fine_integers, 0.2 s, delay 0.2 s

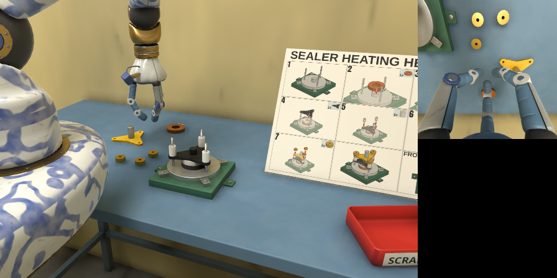R 480 19 96, 0 0 -100, 50 87 0, 19, tips 0 -17 146, 15 9 147, -15 8 147. Base. Camera -280 -458 404, 85 35 -39, 38 -92 0
48025,1946,9603,-8137,-30341,3,1884,0,-1709,14648,1550,912,14699,-1494,848,14689,0,0,0

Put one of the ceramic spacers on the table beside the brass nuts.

44562,-8090,11854,-8132,-30276,60,1882,0,-1705,14652,1579,907,14698,-1485,831,14691,12,16,0
